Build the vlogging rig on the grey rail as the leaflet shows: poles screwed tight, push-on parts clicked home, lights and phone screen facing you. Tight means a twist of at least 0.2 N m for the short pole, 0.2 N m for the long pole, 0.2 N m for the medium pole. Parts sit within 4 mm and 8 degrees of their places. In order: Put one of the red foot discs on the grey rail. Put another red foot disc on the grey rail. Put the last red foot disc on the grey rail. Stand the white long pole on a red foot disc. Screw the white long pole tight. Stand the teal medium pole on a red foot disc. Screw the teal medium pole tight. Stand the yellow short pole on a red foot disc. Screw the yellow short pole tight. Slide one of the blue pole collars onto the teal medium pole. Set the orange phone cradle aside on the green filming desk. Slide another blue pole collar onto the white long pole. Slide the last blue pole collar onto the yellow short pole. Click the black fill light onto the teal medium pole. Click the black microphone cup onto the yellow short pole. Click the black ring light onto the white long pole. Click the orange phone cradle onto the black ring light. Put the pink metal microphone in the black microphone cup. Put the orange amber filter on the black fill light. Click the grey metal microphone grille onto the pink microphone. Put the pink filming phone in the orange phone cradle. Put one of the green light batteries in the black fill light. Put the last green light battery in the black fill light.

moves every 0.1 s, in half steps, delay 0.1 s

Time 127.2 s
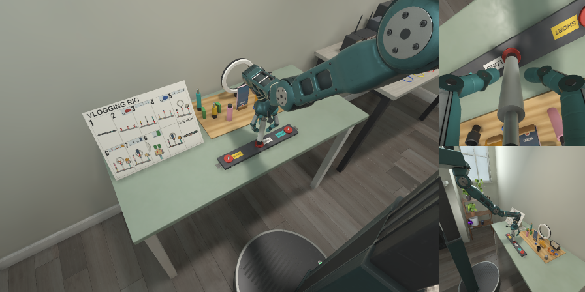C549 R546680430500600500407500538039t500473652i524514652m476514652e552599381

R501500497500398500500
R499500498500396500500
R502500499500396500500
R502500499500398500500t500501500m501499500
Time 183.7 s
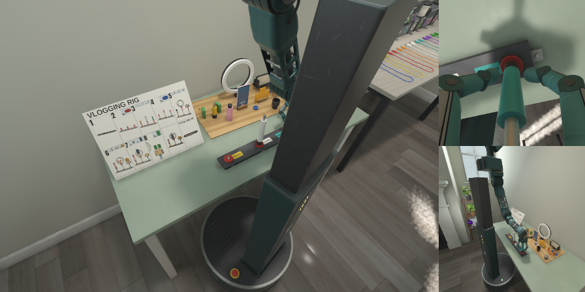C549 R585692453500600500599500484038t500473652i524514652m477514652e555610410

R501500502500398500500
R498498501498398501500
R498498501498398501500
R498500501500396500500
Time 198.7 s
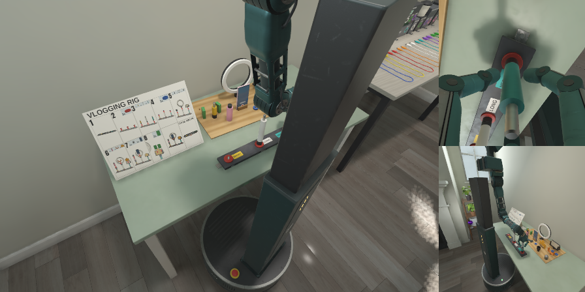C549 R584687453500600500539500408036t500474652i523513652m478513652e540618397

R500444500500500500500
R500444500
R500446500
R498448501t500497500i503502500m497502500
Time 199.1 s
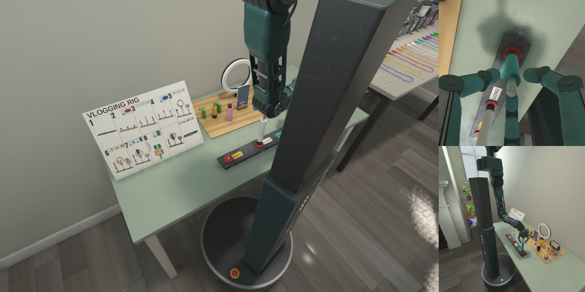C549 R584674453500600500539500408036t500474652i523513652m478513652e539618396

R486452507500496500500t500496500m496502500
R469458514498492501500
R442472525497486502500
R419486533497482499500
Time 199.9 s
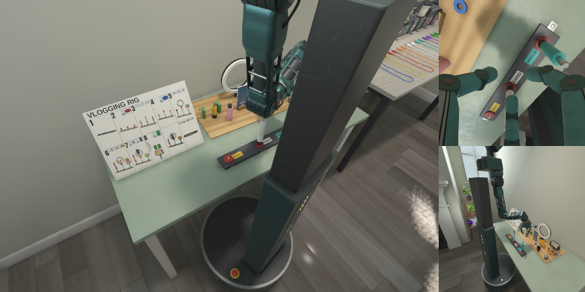C549 R561663462500600497555498417043t500470652i526515652m474515653e533619396

R395512528501478504500
R397512529502478503500
R395512528501478502500
R394512526501478502500
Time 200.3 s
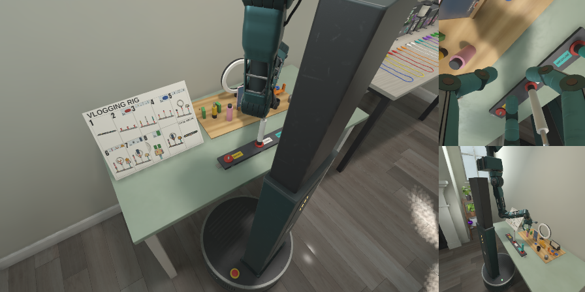C549 R538665469500600497568498427043t500470652i526515652m474515653e529619396

R394514526504478502500
R394516526504478502500
R396518525503478501500
R400522524503480501500
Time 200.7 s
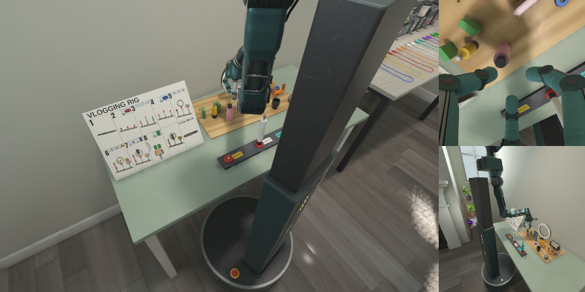C549 R514668474500600498580499440043t500470652i526515652m474515653e525619399

R413528521502484503500
R430534514501486502500
R460536508
R485532506
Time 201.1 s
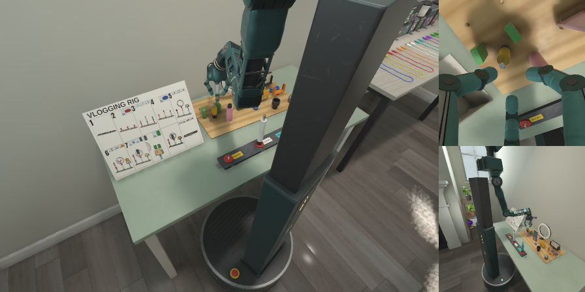C549 R495674478501600499587499451043t500470652i526515652m474515653e521617405

R497518502
R502506499501500502500
hold
hold
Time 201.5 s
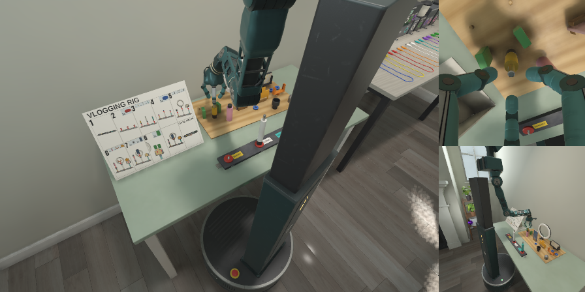C549 R493679479500600500588500452043t500470652i526515652m474515653e521617406

R498502501500504500500
R498504501500512500500
R499506503500518500500
R499510503503522501500
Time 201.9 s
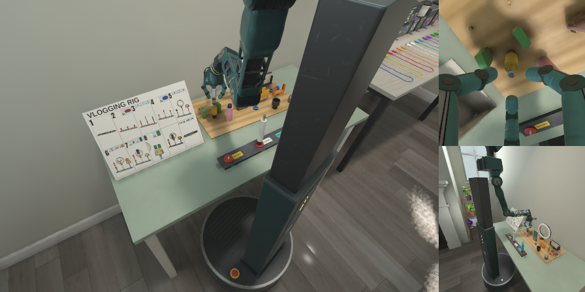C549 R493679479500600499586500448043t500470652i526515652m474515653e520617405

R499518503503520501500
R498526501500512500500
R500542500500506500500
R500558500
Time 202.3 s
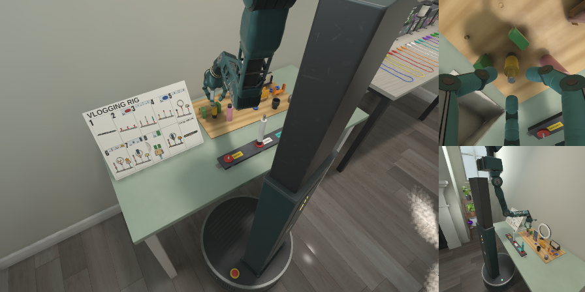C549 R493683479500600500578500437043t500470652i526515652m474515653e520618404

R500562500
R498554501
R500540500
R500526500
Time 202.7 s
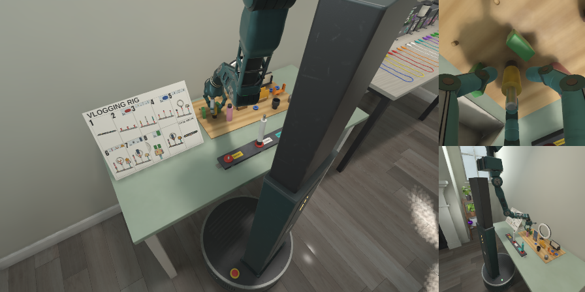C549 R493696480500600500577500436043t500470652i526515652m474515653e520617407

R500514500
hold
R502500499
Rt500502500i498499500m503499500
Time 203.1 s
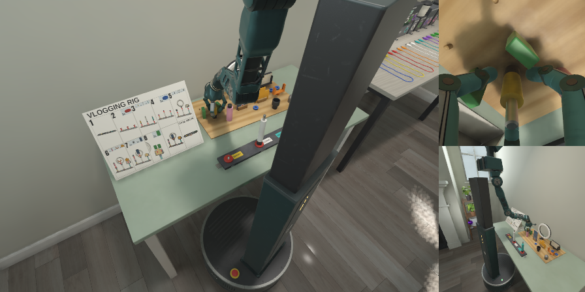C549 R493700480500600501577501436043t500470652i526515652m474515653e519616409

Rt500508500i493496500m507496500
Rt500511500i490494500m510494500
Rt500512500i490494500m510494500
Rt500503499i495497498m505497498
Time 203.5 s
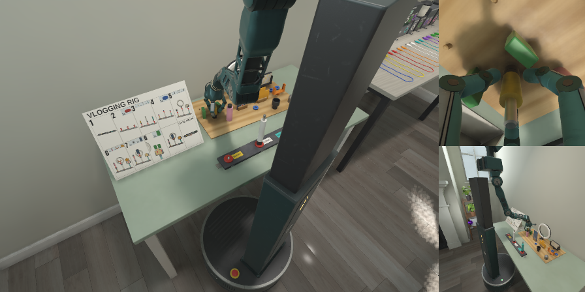C549 R493700480500600501577501436031t500477652i521512653m479512653e519616408

Rt500510495i487492492m514492492
Rt500518490i478487485m524486484
Rt500519490i478487486m524486485
R500496500t500517492i480488488m521488487
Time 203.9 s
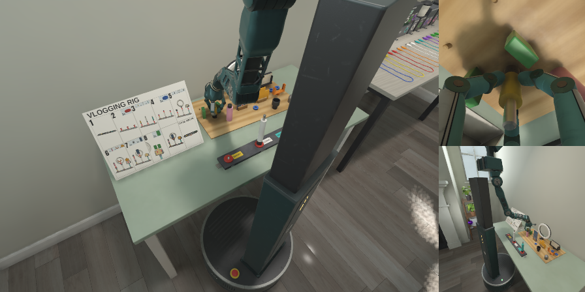C549 R493700479500600500577500436020t500481651i515509651m484509651e519616408

R500484500
R500472500
R498464501
R498462497500498500500
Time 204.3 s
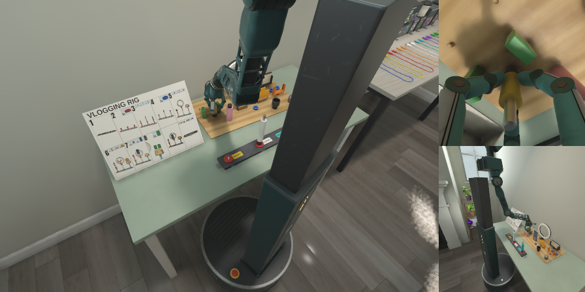C549 R493696479500600501577501437019t500481651i515509651m484509651e520617407

R492458481500494500500t500519490i478487486m524486485
R487454463501490502500t500522488i475485483m527484481
R486452437504482502500t500524486i472484480m529483478
R486452412504476502500
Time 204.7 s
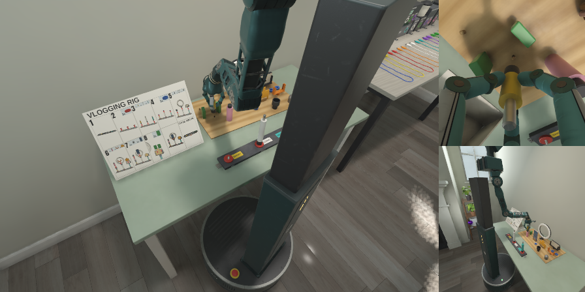C549 R491687476499600501580501440019t500482651i515509651m484509651e521618401

R489454401502470503500
R490456400501466504500m529483479
R483462403499464503500
R474466411498462501500
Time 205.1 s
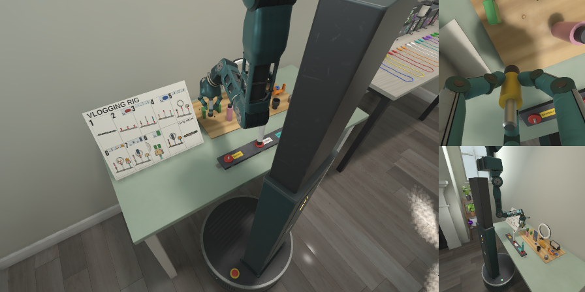C549 R489677455496600504591505459019t500482651i515509651m485509651e525620382

R465470420496462498500
R462474429497466495500
R466482443497472495500
R476488461497480495500
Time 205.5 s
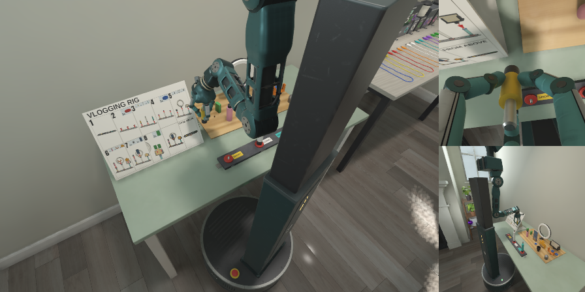C549 R482670437498600502599503485019t500482651i515509651m485509651e530619374

R489492481
R497496495
R500500500498500501500
hold
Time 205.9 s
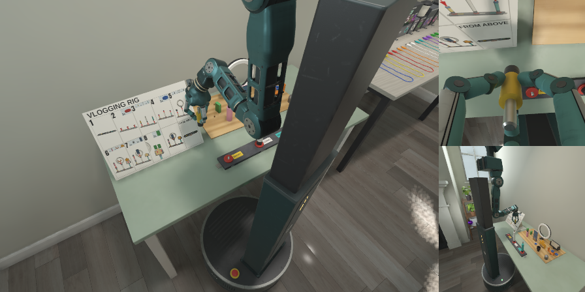C549 R479668431500600501600500494019t500482651i515509651m485509651e531619374

hold
B499500505
B498500513
Ri473483481m529482479 B496500523
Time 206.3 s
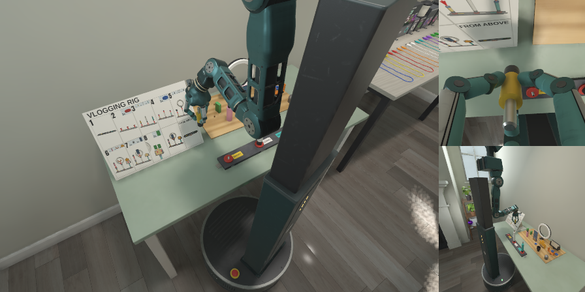C549 R479668431500600500600500494019t500482651i515509651m485509651e531619374

Ri473483481m528482479 B494500532
R499498498i473483481m528482479 B493500540
Ri473483481m528482479 B492500547
R499500498i473483481m528482479 B491500554
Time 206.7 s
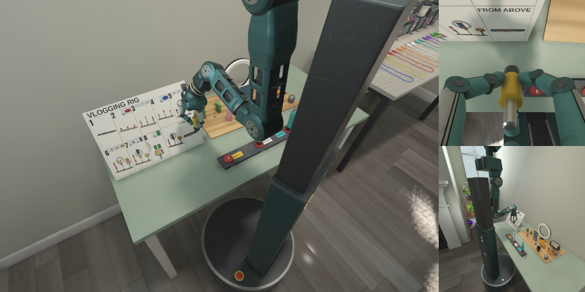C549 R475668423500600500600500504019t500482651i515509651m485509651e532619372

R500500500500498500500i473483481m528482479 B489499561
Ri473483481m528482479 B488499566
Ri473483481m528482479 B488499571
R501500497i473483481m528482479 B488499573
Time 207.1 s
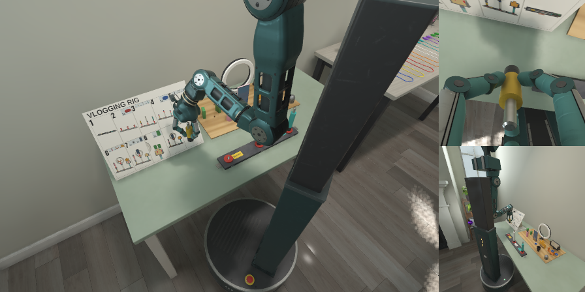C549 R470668407500600500597500524019t500482651i515509651m485509651e536619368

Ri473483481m528482479 B487499577
Ri473483481m528482479 B487499579
Ri473483481m528482479 B487499579
Ri473483481m528482479 B487499578
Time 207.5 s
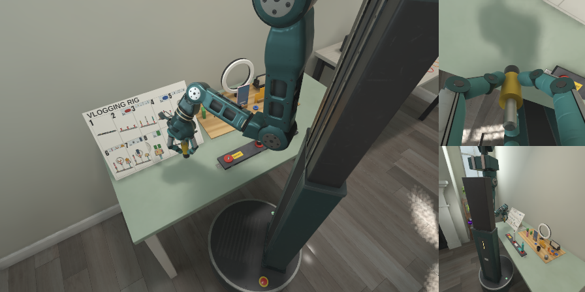C549 R468668386500600500589500546019t500482651i515509651m485509651e541619363

Ri473483481m528482479 B487499576
Ri473483481m528481479 B488499573
Ri473483481m528481479 B489499569
Ri473483481m528481479 B490499564
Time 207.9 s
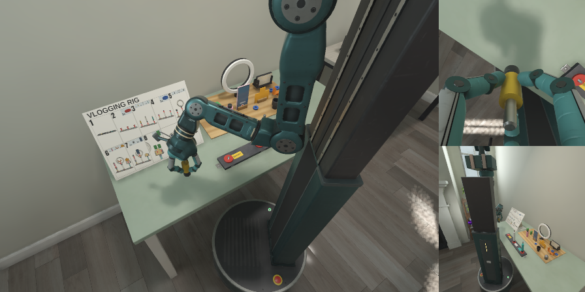C549 R471668365500600500576500565019t500482651i515509651m485509651e548619361

Ri474483481m528481479 B491499558
Ri474483481m528481479 B492499552
Ri474483481m528481479 B493499544
R499498502i474483481m528481479 B494499535
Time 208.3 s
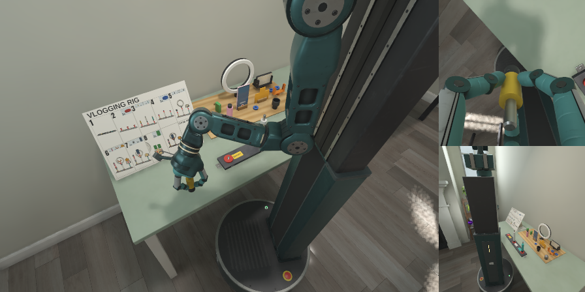C549 R476668350500600500563500578019t500482651i515509651m485509651e553619360

Ri474483481m528481479 B496499525
Rt500524486i474483481m528481479 B498499516
R497500501i474483481m528481479 B499499508
R497500501500502500500i474483481m528481479 B496499504
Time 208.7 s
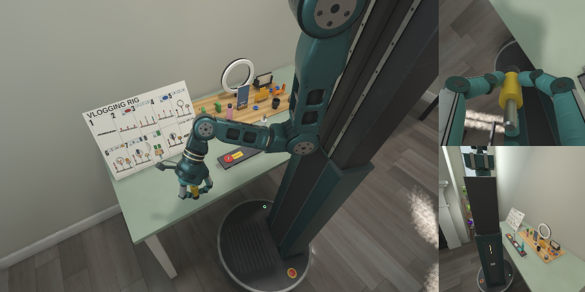C549 R480668344500600500556500583019t500482651i515509651m485509651e555619359

Ri474483481m528481479 B489499501
Ri474483481m528481479 B479499499
Ri474483481m528481479 B470499495
Ri474483481m528481479 B462500491
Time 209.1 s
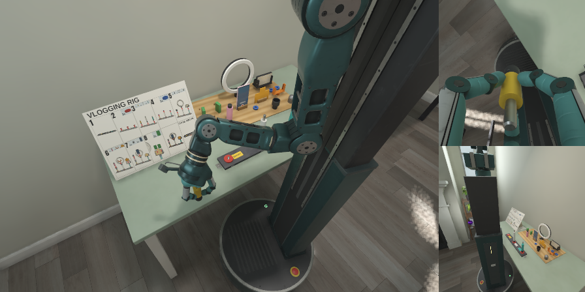C549 R484669344500600500555500583019t500482651i515509651m485509651e560619360

Ri474483481m528481479 B455500490
Ri474483481m528481479 B448501491
Ri474483481m528481479 B442501492
Ri474483481m528481479 B438501493
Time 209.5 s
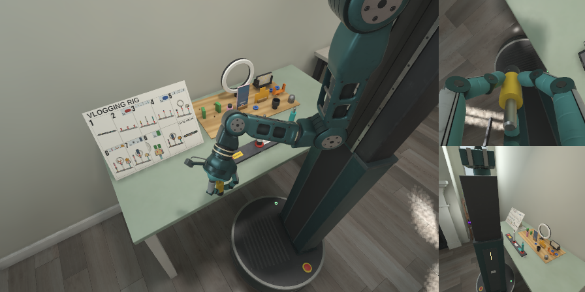C549 R503668349500600500555500583019t500482651i515509651m485509651e579619366

Ri474483481m528481479 B435501494
Ri474483481m528481479 B432502495
Ri474483482m528481479 B431502496
Ri474483482m528481479 B431502498
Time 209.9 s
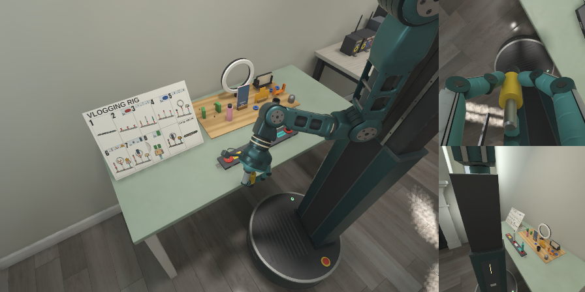C549 R530668358500600500556500583019t500482651i515509651m485509651e606619374

Ri474483482m528481479 B433502499
Ri474483481m528481479 B436502500
Ri474483481m528481479 B440502502
Ri474483481m528481479 B444501503
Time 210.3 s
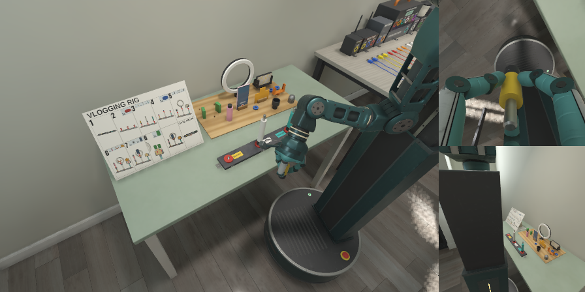C549 R559668366500600500557501582019t500482651i515509651m485509651e635619382

Ri474483482m528480479 B450501504
Ri474483482m527480479 B458501503
Ri474483481m527480479 B465501502
Ri474483481m527480479 B473501503
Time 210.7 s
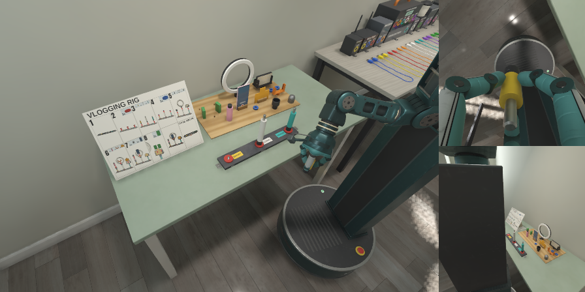C549 R581668372499600500556501583019t500482651i515509651m485509651e656619387

Ri474483481m527480479 B482501503
Ri474483481m527480479 B491501502
Ri474483481m527480479 B501501497
Ri474483481m527480479 B513501484
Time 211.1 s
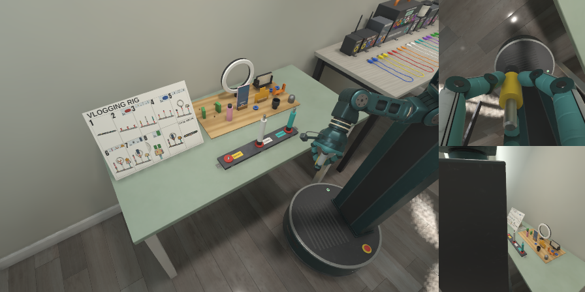C549 R590668374499600500556501583019t500482651i515509651m485509651e665619390

Ri474483481m527480479 B525500467
Ri474483481m527480479 B536499450
R493504501i474483481m527480479 B544498439
Ri474483481m527480479 B551497431
